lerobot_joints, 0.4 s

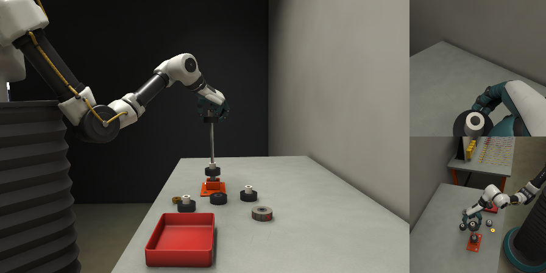R joints 25 4 101 -1 -80 47, 584 -251 274, 28 37 -89, 79 -61 0, 52, tips 16 13 124, 24 80 125, 6 80 125, -10 42 56, -22 42 51. Torso joints 462. Base. Camera -146 -886 344, 73 67 -14, 67 -74 -3
{"j1.pos": 24.6, "j2.pos": 4.3, "j3.pos": 100.7, "j4.pos": -0.5, "j5.pos": -80.5, "j6.pos": 46.9, "grip.pos": 54, "thumb_x.pos": 15.9, "thumb_y.pos": 13.2, "thumb_z.pos": 124.2, "index_x.pos": 23.6, "index_y.pos": 79.6, "index_z.pos": 125.2, "middle_x.pos": 6.1, "middle_y.pos": 79.8, "middle_z.pos": 125.2, "ring_x.pos": -9.9, "ring_y.pos": 42.5, "ring_z.pos": 56.2, "little_x.pos": -21.6, "little_y.pos": 41.5, "little_z.pos": 51.3, "t1.pos": 462.2, "forward.pos": 0.0, "left.pos": 0.0, "turn_left.pos": 0.0}

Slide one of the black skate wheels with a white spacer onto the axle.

{"j1.pos": 21.2, "j2.pos": 4.0, "j3.pos": 96.4, "j4.pos": -0.9, "j5.pos": -72.9, "j6.pos": 47.2, "grip.pos": 38, "thumb_x.pos": 17.0, "thumb_y.pos": 28.2, "thumb_z.pos": 122.2, "index_x.pos": 22.8, "index_y.pos": 72.0, "index_z.pos": 124.5, "middle_x.pos": 6.1, "middle_y.pos": 72.0, "middle_z.pos": 123.8, "ring_x.pos": -10.0, "ring_y.pos": 42.7, "ring_z.pos": 55.9, "little_x.pos": -21.2, "little_y.pos": 41.5, "little_z.pos": 51.3, "t1.pos": 462.2, "forward.pos": 0.2, "left.pos": 0.0, "turn_left.pos": 0.0}
